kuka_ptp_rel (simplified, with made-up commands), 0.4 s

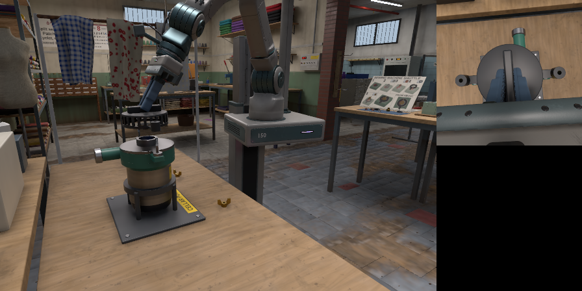R joints 49 28 1 98 -30 31 51, 427 -498 277, 10 -50 -86, -97 -22 2, 13. Torso joints 531. Base. Camera 1102 -508 355, -93 26 -27, 28 96 -1

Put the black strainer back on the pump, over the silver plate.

PTP_REL {A1 -0.42, A2 0.49, A3 -0.47, A4 0.40, A5 -0.39, A6 -0.81, A7 0.66}
GRIP(0.0)
